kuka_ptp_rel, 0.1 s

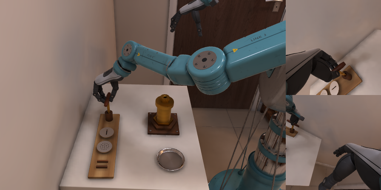R joints 76 27 -75 115 41 -97 79, 468 -67 290, 0 0 -100, 100 0 0, 96, tips 15 -13 123, 21 106 124, 4 106 125. L joints 59 24 -61 56 24 -62 61, 644 281 115, 0 2 -100, -90 -43 -1, 10, tips 15 -34 124, 24 -57 126, 7 -59 125. Torso joints 408. Base. Camera 208 888 657, 35 -74 -58, -90 -44 1

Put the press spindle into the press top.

L: PTP_REL {A1 0.01, A2 1.20, A3 0.76, A4 5.21, A5 -0.78, A6 -5.66, A7 3.19}
L: GRIP(0.0)
